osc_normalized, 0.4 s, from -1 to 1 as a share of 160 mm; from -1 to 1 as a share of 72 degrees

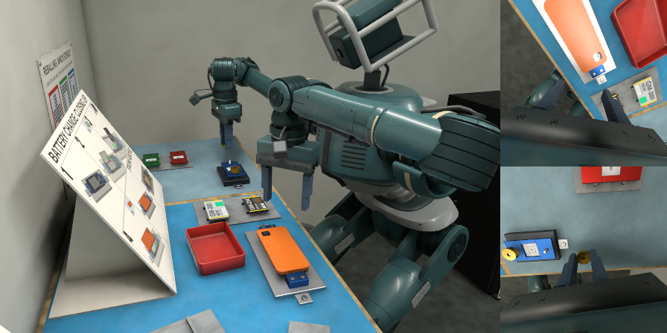R 271 -301 63, 0 -1 -100, -10 -99 1, 24. L 347 105 81, 1 0 -100, 53 -85 0, 70. Base. Camera 755 670 442, -46 -80 -39, -86 50 -1

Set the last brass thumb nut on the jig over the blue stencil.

[0.030, 0.080, 0.059, 0.001, 0.002, 0.585, 0.67, 0.000, 0.000, 0.000, 0.000, 0.000, 0.000, -0.27, 0.000, 0.000, 0.000]
